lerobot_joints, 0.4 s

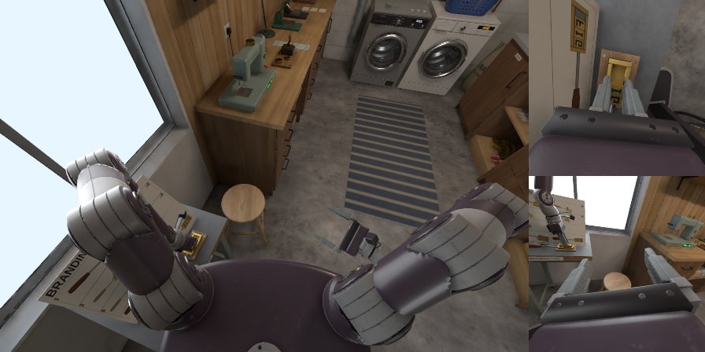R joints 56 47 41 112 -110 -78 138, 301 -176 238, 54 84 -7, 79 -48 38, 94. L joints 43 42 48 109 -25 -30 146, 270 315 42, 25 -6 -97, -26 -97 -1, 23. Torso joints 819. Base. Camera 14 4 885, 58 3 -81, 6 -100 0
{"right_j1.pos": 55.6, "right_j2.pos": 47.5, "right_j3.pos": 41.0, "right_j4.pos": 112.5, "right_j5.pos": -110.2, "right_j6.pos": -78.2, "right_j7.pos": 138.1, "right_grip.pos": 100, "left_j1.pos": 42.6, "left_j2.pos": 41.9, "left_j3.pos": 48.5, "left_j4.pos": 109.0, "left_j5.pos": -25.4, "left_j6.pos": -30.4, "left_j7.pos": 145.5, "left_grip.pos": 25, "t1.pos": 819.2, "forward.pos": 0.0, "left.pos": 0.0, "turn_left.pos": 0.0}

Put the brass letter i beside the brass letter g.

{"right_j1.pos": 55.5, "right_j2.pos": 47.4, "right_j3.pos": 41.0, "right_j4.pos": 112.5, "right_j5.pos": -110.2, "right_j6.pos": -78.2, "right_j7.pos": 138.1, "right_grip.pos": 100, "left_j1.pos": 42.8, "left_j2.pos": 42.7, "left_j3.pos": 48.7, "left_j4.pos": 108.2, "left_j5.pos": -25.2, "left_j6.pos": -30.5, "left_j7.pos": 145.1, "left_grip.pos": 14, "t1.pos": 819.1, "forward.pos": 0.0, "left.pos": 0.0, "turn_left.pos": 0.0}
